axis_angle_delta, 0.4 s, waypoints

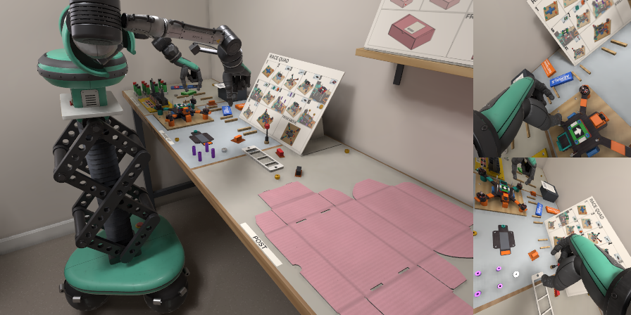R 381 -363 186, 1 0 -100, 65 76 1, 32, tips 15 14 124, 15 79 126, 6 43 74, -10 40 66, -22 39 60. L 387 26 127, 0 -5 -100, -100 9 0, 21, tips 15 -22 124, 15 -72 126, 7 -43 74, -10 -40 66, -21 -39 60. Base. Camera -69 -1243 494, 41 78 -47, 88 -47 -1

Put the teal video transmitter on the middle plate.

right position: 0.0 -0.1 0.0; gripper: 3.2; thumb: 0.0 0.0 0.0; index: 0.0 0.0 0.0; middle: 0.0 0.0 0.0; ring: 0.0 0.0 0.0; little: 0.1 0.0 0.0
left position: 10.4 10.3 -0.5; rotation: 0.09 -0.04 -1.00 7.0; gripper: 2.2; thumb: 0.0 0.1 0.0; index: 0.0 0.0 0.0; middle: 0.0 0.0 -0.1; ring: 0.0 0.0 -0.1; little: 0.0 0.0 0.0
base: 0.0 0.0 0.0
